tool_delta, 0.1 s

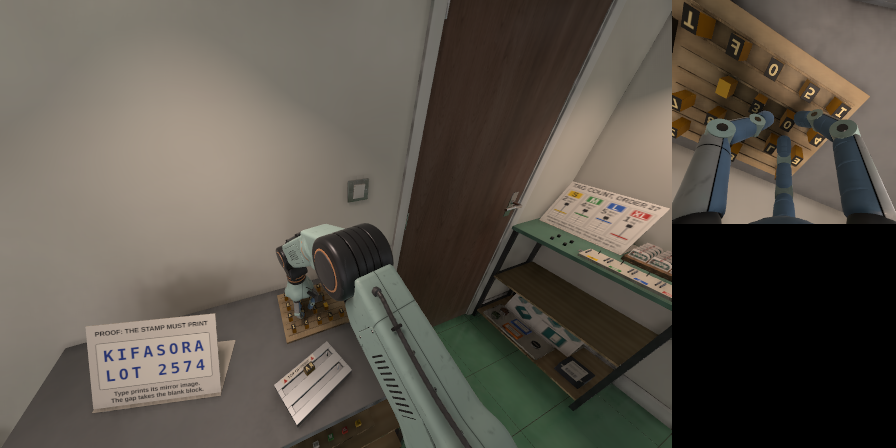R -116 677 527, 6 100 2, -93 7 -36, 28, tips 0 -22 147, 19 11 147, -19 11 147. Base. Camera 726, 0 52 85, 100 0 0

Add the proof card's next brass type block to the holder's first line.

R500501509500500500501t500501500i500500500m500500500 B500500500
